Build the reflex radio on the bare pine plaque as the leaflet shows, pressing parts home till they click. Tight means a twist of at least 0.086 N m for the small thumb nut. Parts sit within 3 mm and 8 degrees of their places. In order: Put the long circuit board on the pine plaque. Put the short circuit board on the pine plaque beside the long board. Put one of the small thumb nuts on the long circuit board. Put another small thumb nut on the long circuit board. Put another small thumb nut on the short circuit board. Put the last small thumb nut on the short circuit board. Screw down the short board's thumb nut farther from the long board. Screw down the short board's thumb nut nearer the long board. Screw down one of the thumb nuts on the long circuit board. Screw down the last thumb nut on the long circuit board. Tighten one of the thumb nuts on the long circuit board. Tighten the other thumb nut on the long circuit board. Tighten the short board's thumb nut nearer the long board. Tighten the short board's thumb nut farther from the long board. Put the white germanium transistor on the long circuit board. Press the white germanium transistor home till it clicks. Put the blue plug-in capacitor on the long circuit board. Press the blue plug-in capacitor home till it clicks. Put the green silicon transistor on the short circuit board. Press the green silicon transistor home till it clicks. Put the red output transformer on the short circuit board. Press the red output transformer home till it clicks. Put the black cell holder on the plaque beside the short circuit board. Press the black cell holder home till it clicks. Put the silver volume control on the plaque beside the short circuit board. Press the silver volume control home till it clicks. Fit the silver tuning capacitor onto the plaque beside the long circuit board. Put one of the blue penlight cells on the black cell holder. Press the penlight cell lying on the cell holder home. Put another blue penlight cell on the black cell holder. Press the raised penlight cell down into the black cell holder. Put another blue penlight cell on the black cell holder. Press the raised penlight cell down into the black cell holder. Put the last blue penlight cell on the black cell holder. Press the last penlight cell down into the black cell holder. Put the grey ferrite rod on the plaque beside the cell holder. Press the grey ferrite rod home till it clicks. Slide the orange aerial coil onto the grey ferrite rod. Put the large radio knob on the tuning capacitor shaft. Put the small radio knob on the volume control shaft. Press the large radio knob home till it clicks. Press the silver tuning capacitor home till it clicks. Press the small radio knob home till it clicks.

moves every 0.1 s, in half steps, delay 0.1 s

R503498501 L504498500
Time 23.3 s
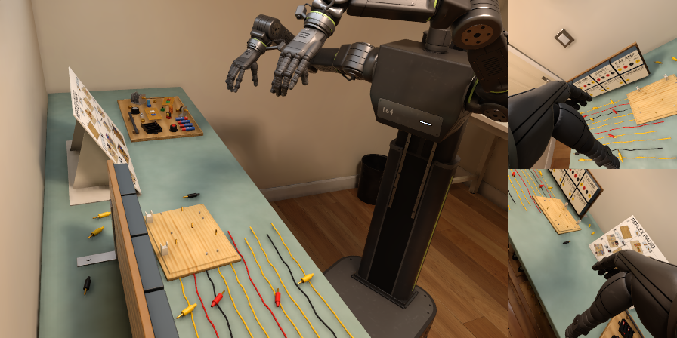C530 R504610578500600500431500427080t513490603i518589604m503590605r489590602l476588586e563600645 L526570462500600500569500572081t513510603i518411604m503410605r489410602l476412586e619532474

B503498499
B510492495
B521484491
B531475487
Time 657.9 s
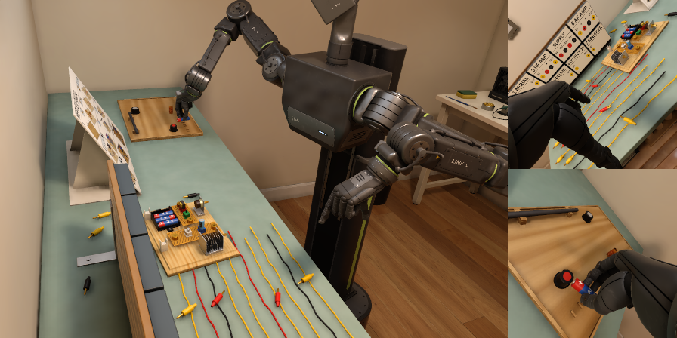C530 R447658618501600500436501577009t513530604i520552605m505552604r492534548l482534544e496569649 L558628427500600500598500522060t513511603i513412604m505464562r491467556l482467551e650607449

R485496392495406498500
R485498393495404498500
R485496392493406499500t500510497m500495499r500501499l500501499
R485496393491406500500
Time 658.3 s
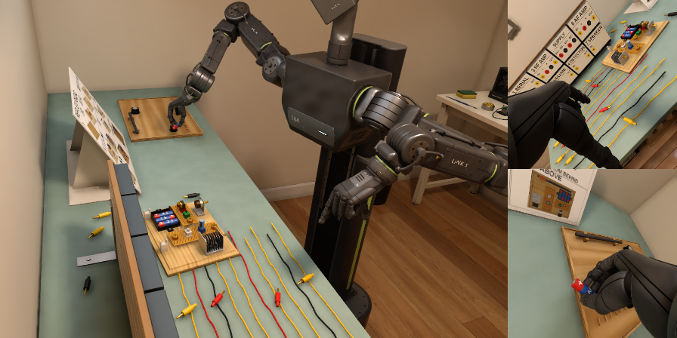C530 R445657601504600498407504536009t513530604i520552605m505552604r492534548l482534544e494570649 L558628427500600500598500522060t513511603i513412604m505464562r491467556l482467551e650607449

R485496392490406498500
R485496392491404500500
R486496389491404500500
R486496386489404501500
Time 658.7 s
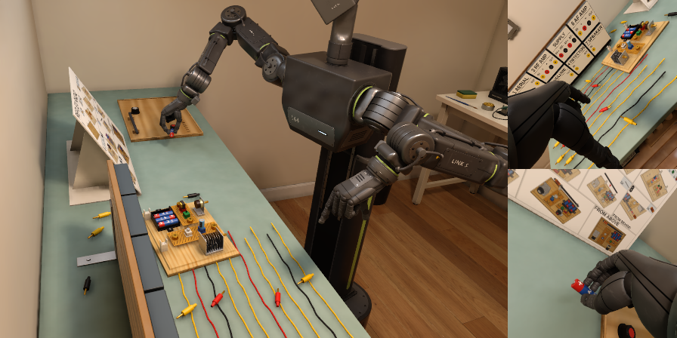C530 R442657582506600497402506479009t512530604i520551605m506552605r492535547l482535543e489575647 L558628427500600500598500522060t513511603i513412604m505464562r491467556l482467551e650607449

R488498381487406502500
R490498376487406502500
R492498370487408502500
R496496364485408501500
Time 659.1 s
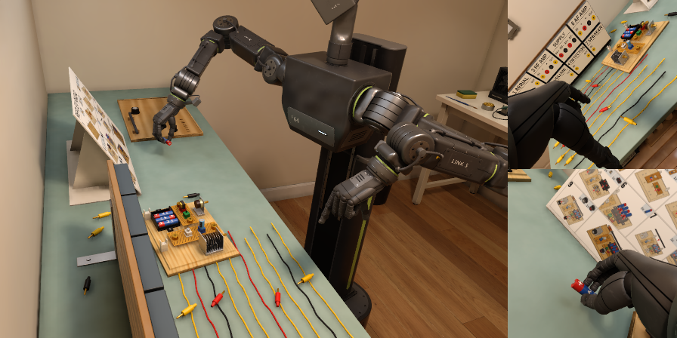C530 R441657565508600497421504438009t512530604i520551605m506552605r492535547l482535543e483584645 L558628427500600500598500522060t513511603i513412604m505464562r491467556l482467551e650607449

R501496357485406501500e449730414
R508496344485406501500
R517496331486406503500
R527496320487410504500
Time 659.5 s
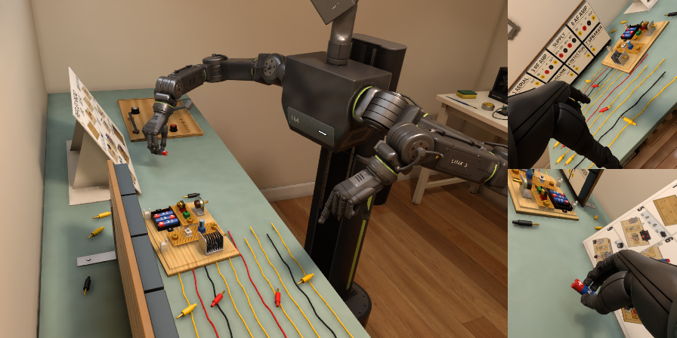C530 R440657540511599494466498406009t512530604i520551605m506552605r492535547l482535543e473624628 L558628427500600500598500522060t513511603i513412604m505464562r491467556l482467551e650607449

R534494316487418504500e441560317
R540494318488426504500e446516322
R541496321488434504500e451484328
R541498326489438505500e464474328
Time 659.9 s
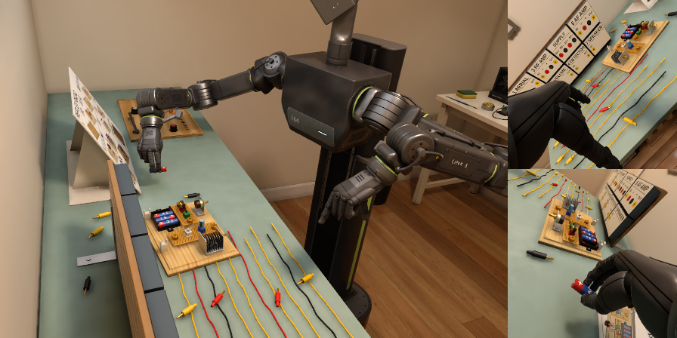C530 R444657515513599493505492400009t512530604i520551605m506552605r492535547l482535543e466632607 L558628427500600500598500522060t513511603i513412604m505464562r491467556l482467551e650607449

R539500329489442505500t502510497i499496499r499501500e479466325
R534506347491450504500e495468335
R528520379493460504500
R520526419495474503500i499494498m499493497
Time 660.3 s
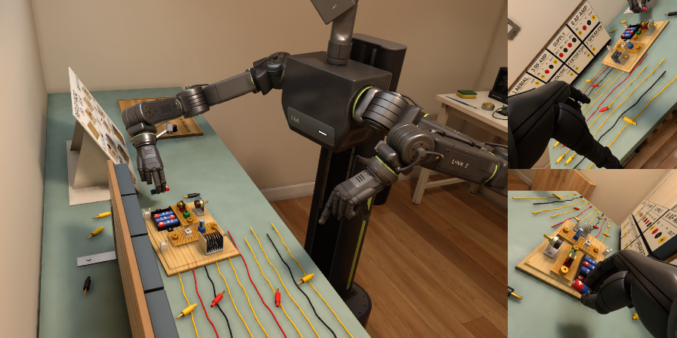C530 R450657488514599492538488408009t513530604i520552605m506552605r491536547l482535543e461627579 L558628427500600500598500522060t513511603i513412604m505464562r491467556l482467551e650607450

R512522456495486503500
hold
hold
R499502503
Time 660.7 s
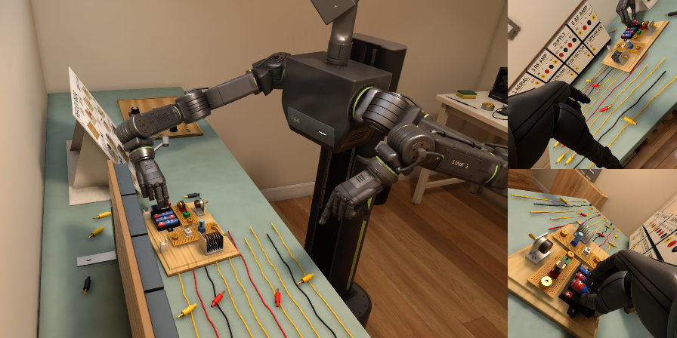C530 R453660477513599492548486414009t513530604i519552605m505551605r491536547l482535543e463626567 L558628427500600500598500522060t513511603i513412604m505464562r491467556l482467551e650607450

hold
hold
Rt500511496i500495499m500495498
hold
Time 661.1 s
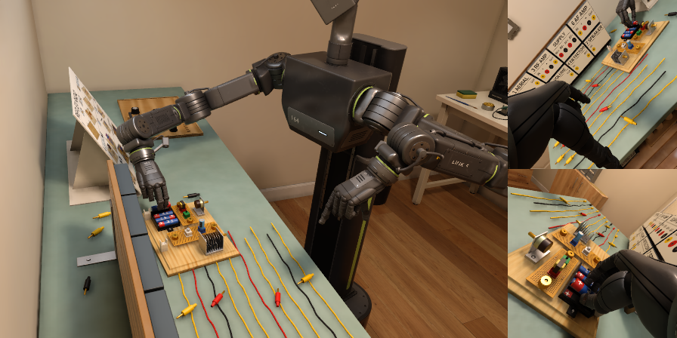C530 R453660477513599491548486414009t513530604i520552605m505551605r491536547l482535543e463627567 L558628427500600500598500522060t513511603i513412604m505464562r491467556l482467551e650607450

R500498504
R498498505
hold
R500498504
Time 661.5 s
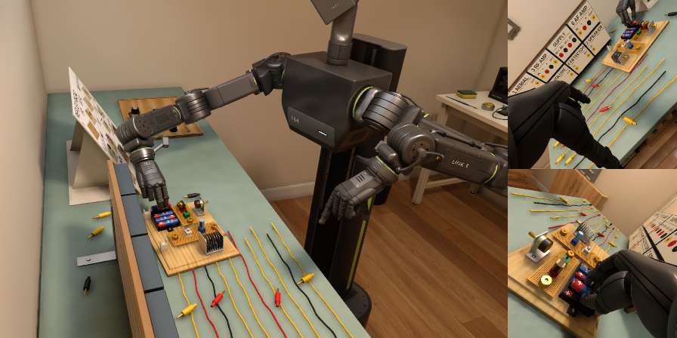C530 R452660477513599491548486414009t513530604i520551605m505551605r491536547l482535543e463627567 L558628427500600500598500522060t513511603i513412604m505464562r491467556l482467551e650607450

hold
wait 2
R501502502500504500500
R501504502502506499500
R502508504
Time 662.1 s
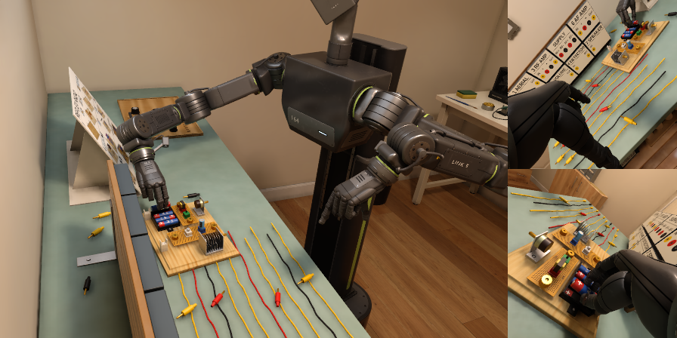C530 R452661477513599491547486413009t513530604i520551605m505551605r491536547l482535543e463627568 L558628427500600500598500522060t513511603i513412604m505464562r491467556l482467551e650607450

R502508504
R501510502
R499508503
R499506503
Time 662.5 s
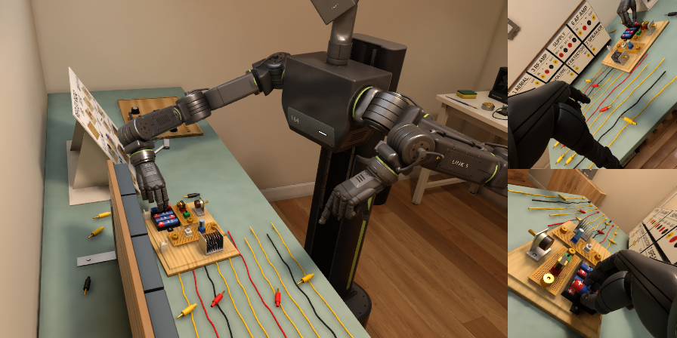C530 R452662478513599492546486412009t513530604i520551605m505551605r491536547l482535543e464628568 L558628427500600500598500522060t513511603i513412604m505464562r491467556l482467551e650607450

R499504503
hold
hold
hold
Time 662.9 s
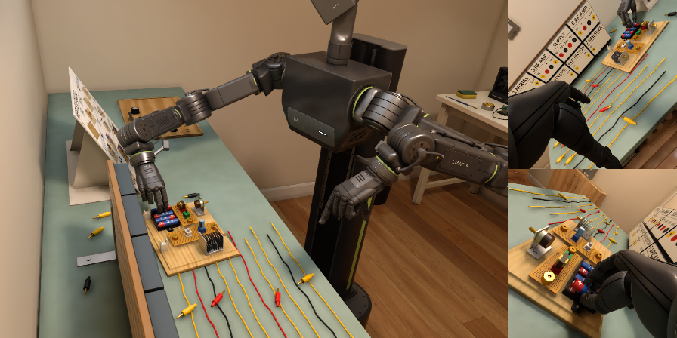C530 R452663478513599492546486412009t513530604i520551605m505551605r491536547l482535543e464628568 L558628427500600500598500522060t513511603i513412604m505464562r491467556l482467551e650607450

hold
Rt500508498i499496499m500496499
Rt500502500i500499500m500499500
Rt500499500i500501500m500501500
Rt500499500i500502500m500501500
Rt500499500m500502500
hold
R501496502i500501500m500501500
R504486503501500502500i500501500
R506478504504500507500
R517478507511498517500i500499500
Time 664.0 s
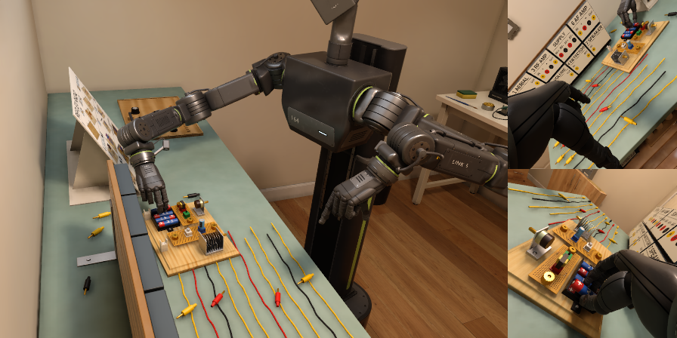C530 R452663478513599492546487412013t513528605i520554605m505554605r491536547l482535543e464628568 L558628427500600500598500522060t513511603i513412604m505464562r491467556l482467551e650607450

R522484509515498526500t500498500i500499500m500499500r500499504l500499503
R521492507513498522500r500499503
Rr500498506l500498505
R504498505r500500503l500499502
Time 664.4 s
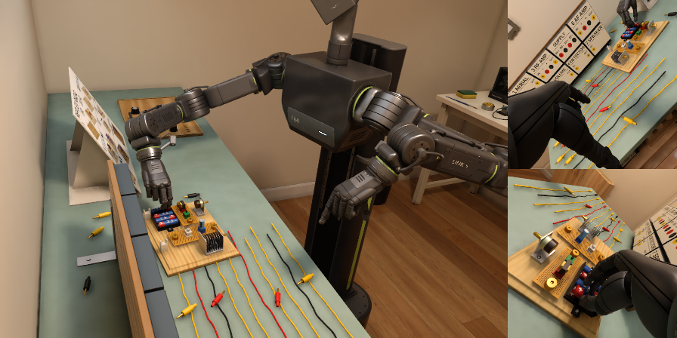C530 R455660478503600498547497412014t512527605i520553605m505553605r491535550l482534545e462625569 L558628427500600500598500522060t513511603i513412604m505464562r491467556l482467551e650607450

Rr500500503
Rr500500502l501500501
hold
Rr500500502
Rl500500501
Rt500505500i500496500m500496500r500500501l500500502
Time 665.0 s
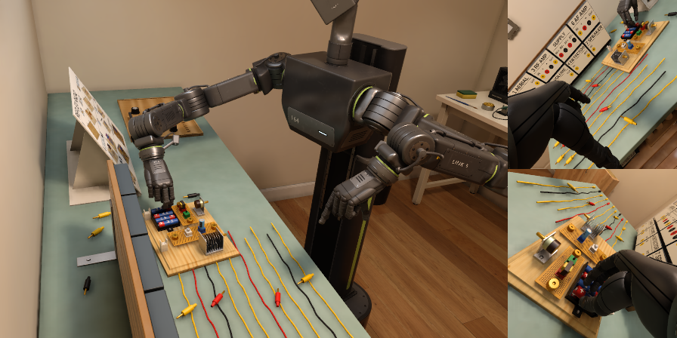C530 R455660479500600500548499412014t512526605i520553605m505553605r491534555l482533548e462625569 L558628427500600500598500522060t513511603i513412604m505464562r491467556l482467551e650607450

Ri500495500m500495500
Ri500496500m500497500
Rt502517493i498492497m499492496r500500499l501500500
R501500502t500501500i500499500m500499500r500499500
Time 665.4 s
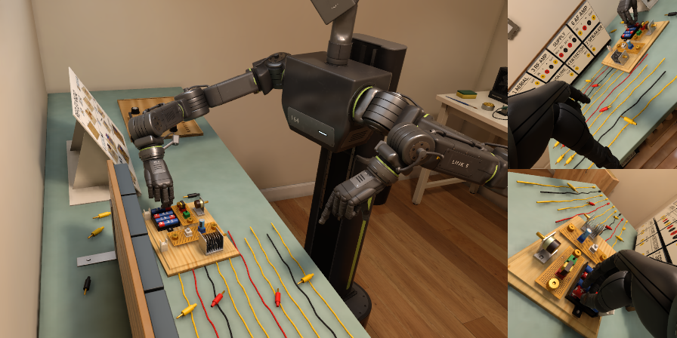C530 R455660479500600500548499412005t512531605i520549605m505549605r491534555l482533550e462625569 L558628427500600500598500522060t513511603i513412604m505464562r491467556l482467551e650607450

R502508504
R502514504i501501501r500500501l500500501
R502518504502500499500
R499520503
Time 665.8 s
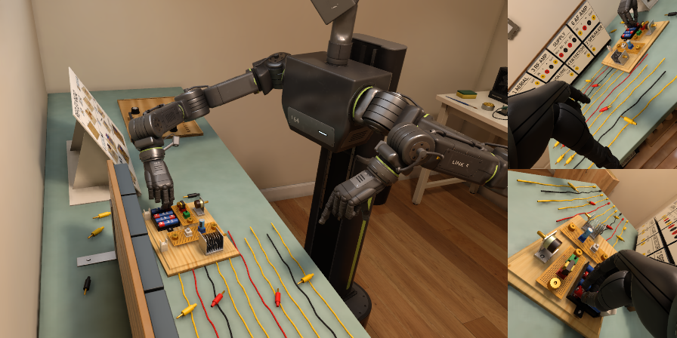C530 R455661479500600499548499412003t512532605i520547605m505548605r491534556l482533550e462625569 L558628427500600500598500522060t513511603i513412604m505464562r491467556l482467551e650607450

R499522503
R499526503
R499526503
R499528503m500498499
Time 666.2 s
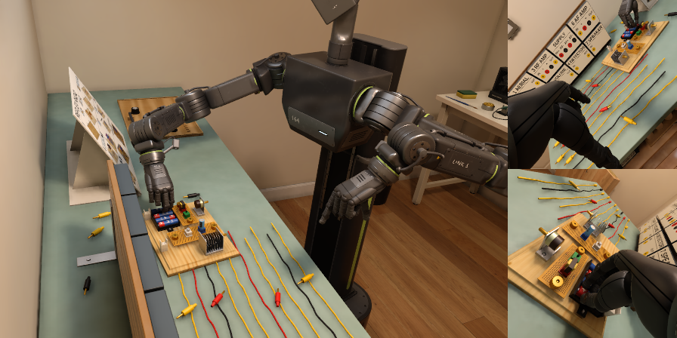C530 R456663479501600500548500412005t512530605i520547605m505548605r491534556l482533550e463626568 L559628427500600500598500522060t513511603i513412604m505464562r491467556l482467551e650607449

Rm500499500
R497518504t500502499
R498498505503500501500t500503499i500501500
R495480504t500504499
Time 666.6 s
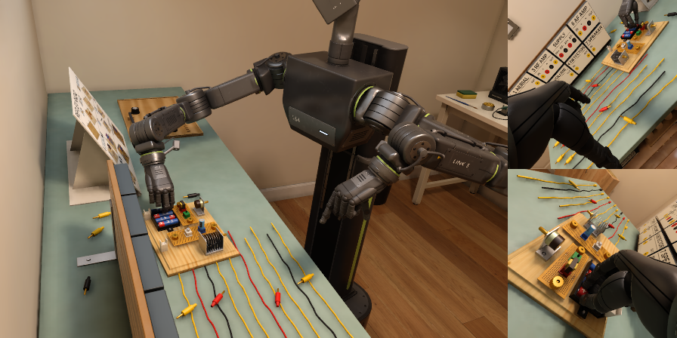C530 R456664478500600499548499412006t512529605i520547605m505547604r491534556l482533550e463627568 L559628427500600500598500522060t513511603i513412604m505464562r491467556l482467551e650607449

R489472501t500504499e492478493
R481470494t500504499i499500500m500499501e491468487
R474478488t500501499m500499500e494464478
R471494487t500499500
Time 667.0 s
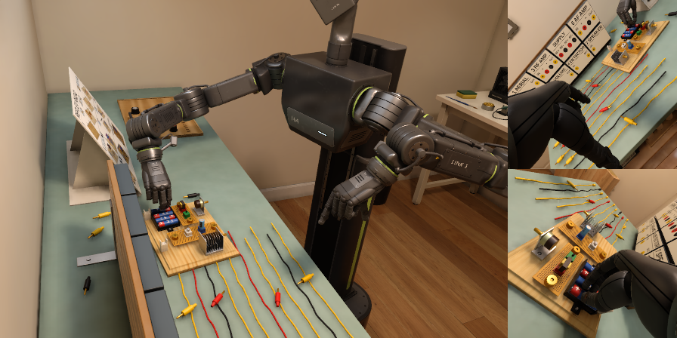C530 R453660478500600500548500412002t513533604i519548605m505547606r491534556l482533550e462623567 L558628427500600500598500522060t513511603i513412604m505464562r491467556l482467551e650607449

R477508489i500499500
R487520495
R496524500m500501500
R499526503
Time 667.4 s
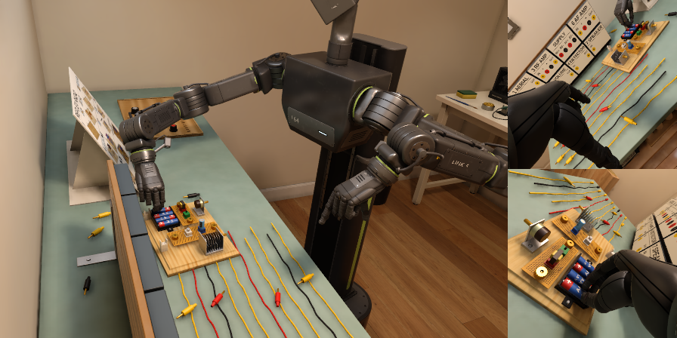C530 R450662476500600500548500412003t513532604i519547605m505547605r491534556l482533550e462621565 L558628427500600500598500522060t513511603i513412604m505464562r491467556l482467551e650607450

R500526504
R500528504m500499500
R499526503i501500500
Rt501503499i500498499m500498499
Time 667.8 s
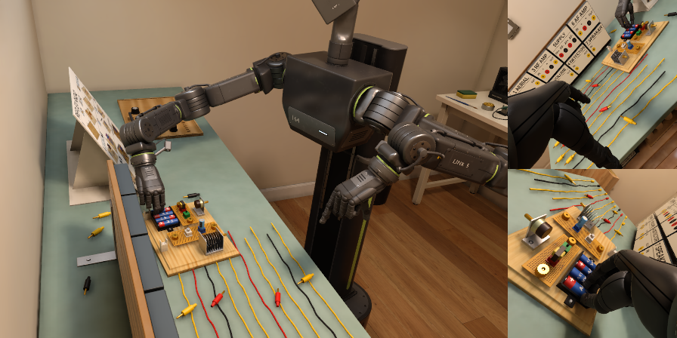C530 R450664476500600500548500412005t512530604i520548605m505548605r491534556l482533550e463623564 L559628427500600500598500522060t513511603i513412604m505464562r491467556l482467551e650607450

R500526504t501507498i500496499m500497499r500500498l500500498
R498520505t501508498
R498500505r500500497
R498482505l501500499
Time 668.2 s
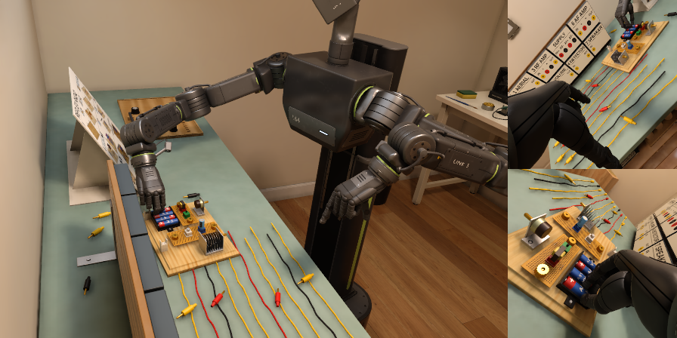C530 R450664476500600499548499412004t512531604i520547605m505548604r491534554l482533549e463623564 L559628427500600500598500522060t513511603i513412604m505464562r491467556l482467551e650607449

R495466504i499497499
R494454501t501505498m499496498
R492450497t500496502i500502501m500501501r500500502l500500501
R491458495t500495502e493464486
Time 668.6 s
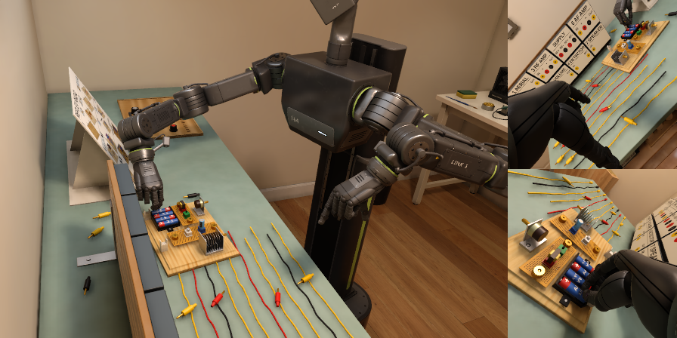C530 R449658476500600500547500412000t513535603i520545605m505545604r492534553l482533548e462620564 L558628427500600500598500522060t513511603i513412604m505464562r491467556l482467551e650607450

R491474495e496472488
R493486499i500501500r500500501l500500501
hold
hold
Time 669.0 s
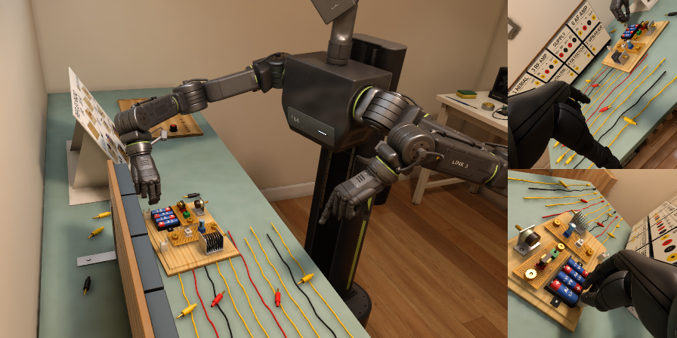C530 R448655475500600500548500412003t513531605i520547606m505547605r492534555l482533550e461617563 L558628427500600500598500522060t513511603i513412604m505464562r491467556l482467551e650607450

hold
hold
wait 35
R498476523500506500500t500497500i500503500m500503500
R494456547500514500500t500492500i500508500m500508500e479480557
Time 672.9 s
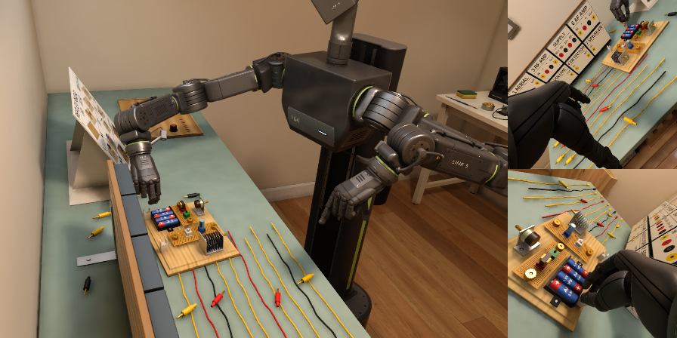C530 R448655475500600500547500412004t513531605i520548605m505548605r492534555l482533550e461617563 L558628427500600500598500522060t513511603i513412604m505464562r491467556l482467551e650607450

R489454590500526500500t500492500m500508500e469476609
R483470629500538500500e471480650
R481486656499546498500e484486680
R481494670499552498500e502496686
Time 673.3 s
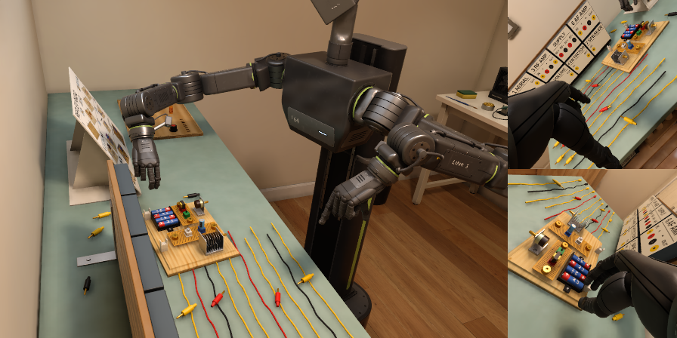C530 R446649488499600500534500406019t513524605i520555606m505555605r492534555l482533550e457614576 L558628427500600500598500522060t513511603i513412604m505464562r491467556l482467551e650607450

R481498674499552498500
R482500676501552497500
R479500675502552499500
R474500673502554499500
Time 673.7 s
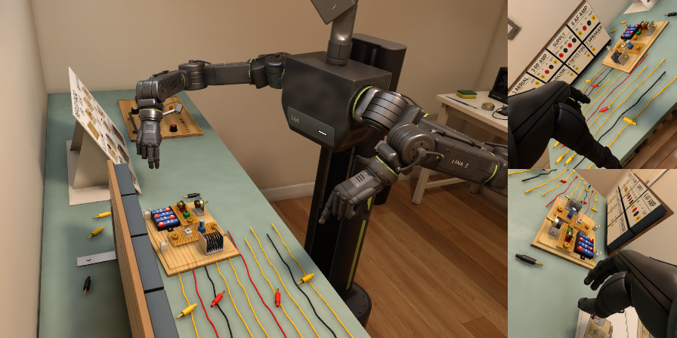C530 R442649515500600500507500400019t513523605i520555606m505556605r492534555l482533550e459613606 L558628427500600500598500522060t513511603i513412604m505464562r491467556l482467551e650607450

R469502673502554499500
R464502671502554499500
R459502670502554499500
R452502666502554499500
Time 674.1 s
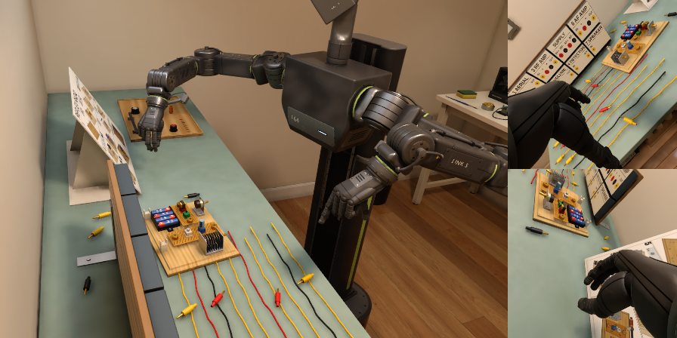C530 R436649545500600500474500404020t513523605i520555606m505556605r492534555l482533550e472604635 L558628427500600500598500522060t513511603i513412604m505464562r491467556l482467551e650607449

R445504665500554500500
R439504661500554500500
R435506661500554500500
R430506657502554499500e555460540
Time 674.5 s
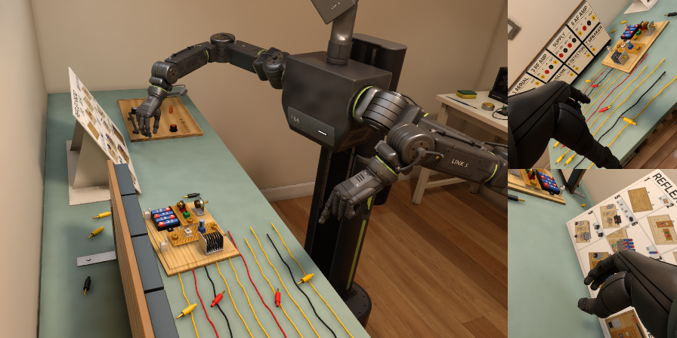C530 R428650567500600499450500413020t513523605i520555606m505556605r492534555l482533550e482596646 L558628427500600500598500522060t513511603i513412604m505464562r491467556l482467551e650607449

R425508655503554501500e544476530
R422508654503552501500
R419508653501552502500
R419510652501552502500
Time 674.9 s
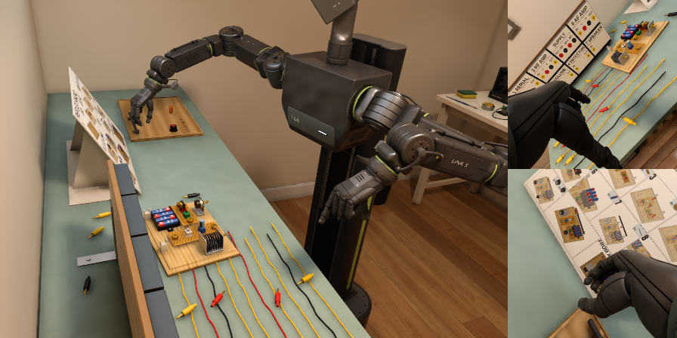C530 R414652595501600500425500434020t513523605i520555606m505556605r492534555l482533550e490590652 L558628427500600500598500522060t513511603i513412604m505464562r491467556l482467551e650606449

R421512648501552502500
R427516636503548501500
R441526611503540501500
R457534581503528501500
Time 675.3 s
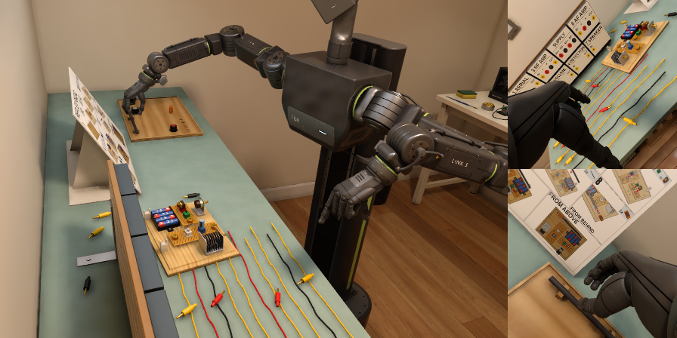C530 R403654614500600499411500454020t513523605i520555606m505556605r492534555l482533550e490590652 L558628427500600500598500522060t513511603i513412604m505464562r491467556l482467551e650606449

R475530548501518502500
hold
hold
hold
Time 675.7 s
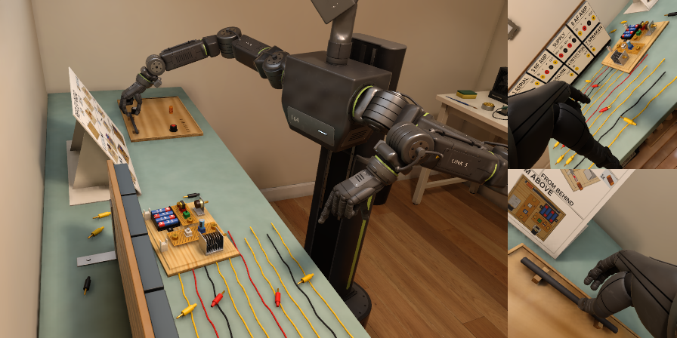C530 R399658622500600500407500463020t513523605i520555606m505556605r492534555l482533550e488592651 L558628427500600500598500522060t513511603i513412604m505464562r491467556l482467551e650606449

hold
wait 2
R504498498
R505498496
hold
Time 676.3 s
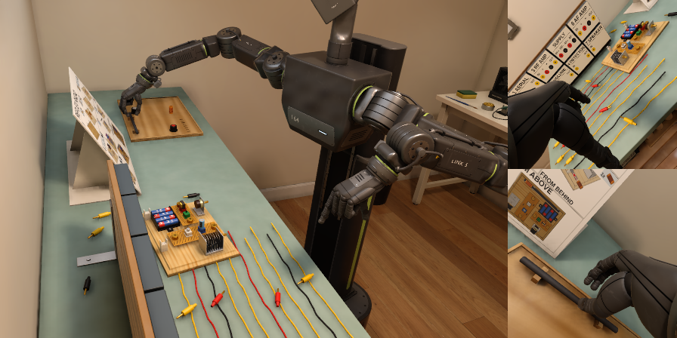C530 R399658622500600500407500463020t513523605i520555606m505556605r492534555l482533550e488592650 L558628427500600500598500522060t513511603i513412604m505464562r491467556l482467551e650606449

hold
hold
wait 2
R503518501
R504536500499500498500
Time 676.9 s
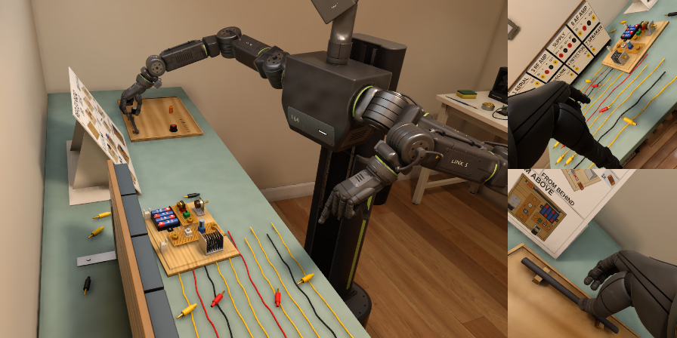C530 R399658622500600500407500463020t513523605i520555606m505556605r492534555l482533550e488592651 L558628427500600500598500522060t513511603i513412604m505464562r491467556l482467551e650606449

R504548500
R504546500
R503532501
hold
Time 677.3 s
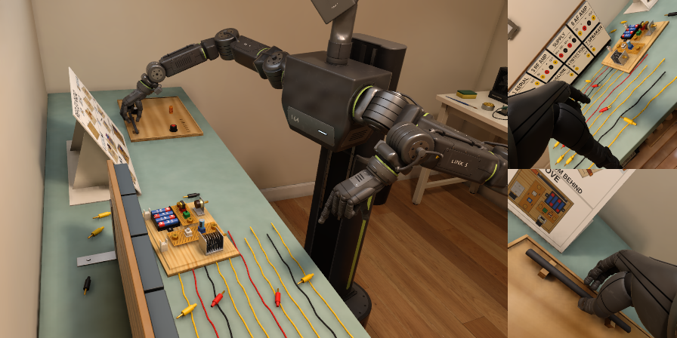C530 R399665622501600500407500463020t513523605i520555606m505556605r492534555l482533550e487593650 L558628427500600500598500522060t513511603i513412604m505464562r491467556l482467551e650606449

R503504501
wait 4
Rt500504500i500497500m500497500
Rt500506500i500494500m500495500
Rt500506500m500495500
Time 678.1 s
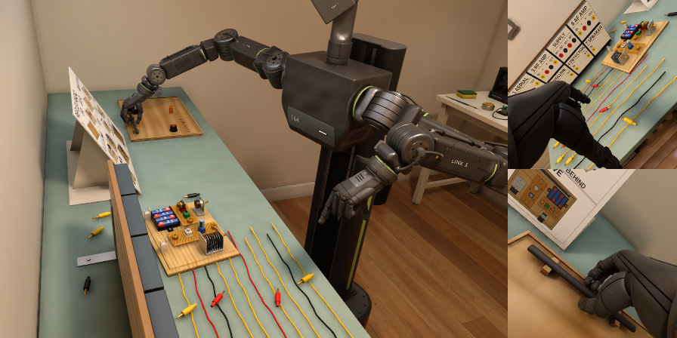C530 R399667622501600500407500463017t513525605i520554606m505554605r492534555l482533550e486594649 L558628427500600500598500522060t513511603i513412604m505464562r491467556l482467551e650606449

Rt500506500i500494500m500494500
Rt500505500i500494500m500494500
Rt500501500i500497500m500494500
Rt500504499i499497499m500498499
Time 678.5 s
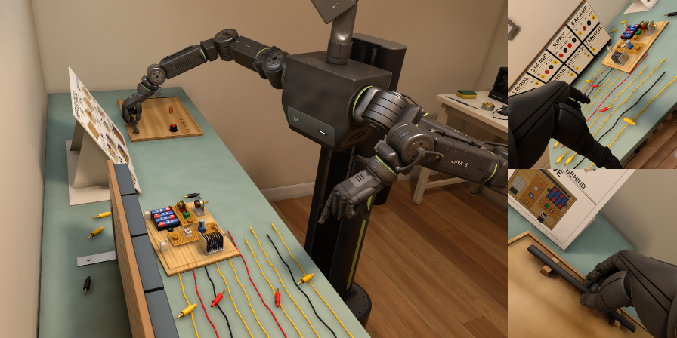C530 R399667622501600500407500463007t513529605i520549606m506549606r492534555l482533550e486594649 L558628427500600500598500522060t513511603i513412604m505464562r491467556l482467551e650606449

Rt501509496i499495497m499497497r500500499l500500499
Rt501514495i499494497m499495496r500500497l501500498
Rt501514495
Rt501513496i499493498l501500498
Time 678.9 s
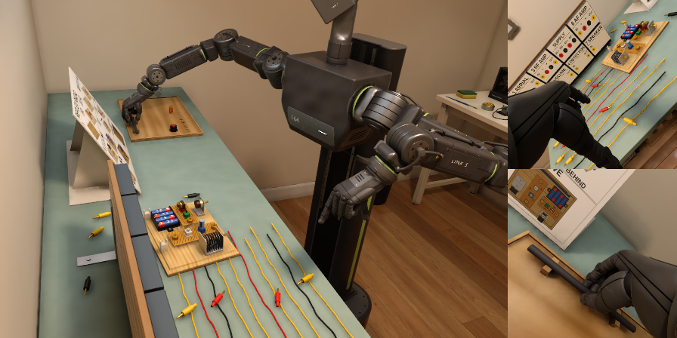C530 R399667622501600500407501463005t513530604i520548605m505548605r492534553l482533549e486594649 L558628427500600500598500522060t513511603i513412604m505464562r491467556l482467551e650606449

R502494499r500500498l501500498
R502486499i498493498r500500498
R503466501r500500498l500500498
R503446501
R503450501r500500498l500500498
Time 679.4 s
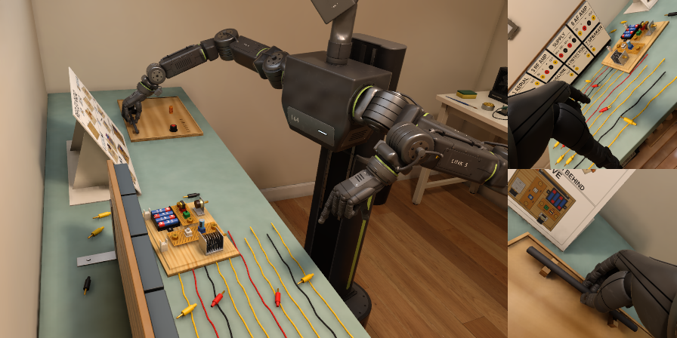C530 R399665622501600500407500463005t513530605i520548606m505549605r492534551l483533546e487593650 L558628427500600500598500522060t513511603i513412604m505464562r491467556l482467551e650606449

hold
hold
Rr500501498l500501499
hold
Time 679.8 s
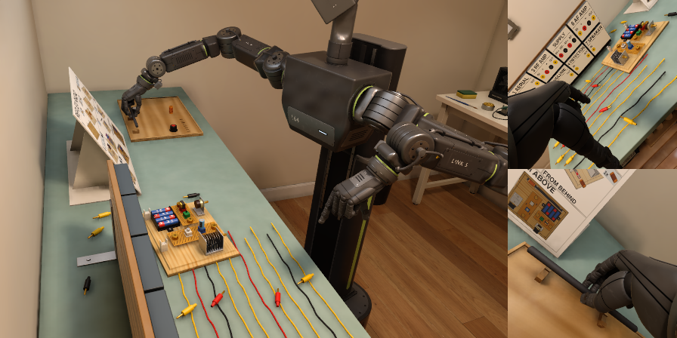C530 R399659622501600500407500463005t513530605i520548606m505549605r492534549l482533544e488592650 L558628427500600500598500522060t513511603i513412604m505464562r491467556l482467551e650606449

hold
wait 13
R517488471
R534480439500498500500
R556478397
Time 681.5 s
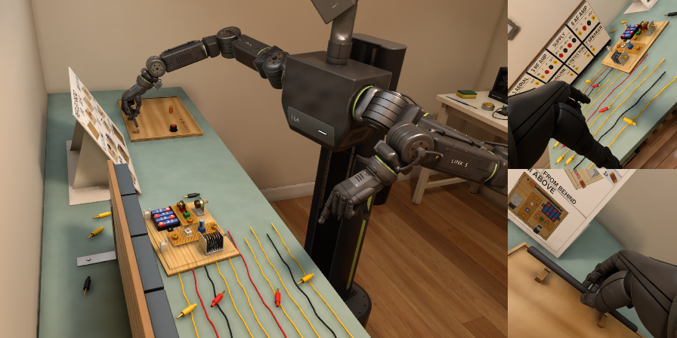C530 R400659620501600500407501463005t513530605i520548606m505549605r492534548l482534544e489591651 L558628427500600500598500522060t513511603i513412604m505464562r491467556l482467551e650606449

R570482370500496500500
R579486352
R582490346498496501500
R583490343497496499500
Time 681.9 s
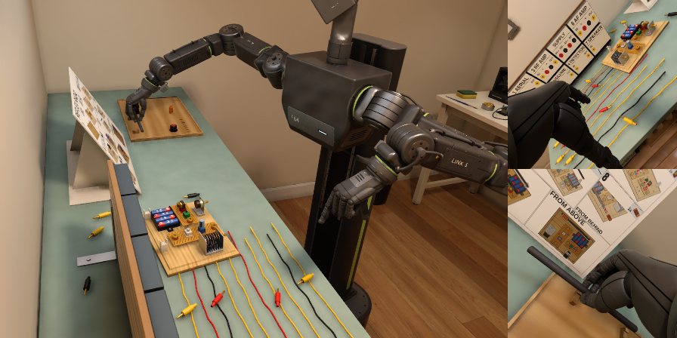C530 R409656603501600500408501462005t513530605i520548606m505549605r492534548l482534544e490589651 L558628427500600500598500522060t513511603i513412604m505464562r491467556l482467551e650606449

R583490343
R583490343497496499500
R582490344
R578490341
